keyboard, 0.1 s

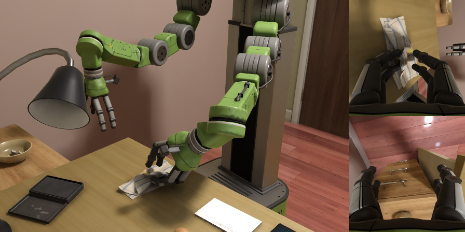R -260 519 1138, 0 100 0, 61 0 -79, 126, tips 18 -74 147, 18 74 147, -18 74 147, -18 -74 147. L -44 512 804, -62 70 35, -33 -64 70, 23, tips 18 20 147, 18 -20 146, -18 -20 147, -18 20 147. Camera 1284, 0 41 91, 100 0 0

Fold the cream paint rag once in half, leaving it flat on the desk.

L> d2 r2 s3 k1 l1 z24 thumb 0 6 0 index 0 -5 0 middle 0 -5 0 ring 0 5 0
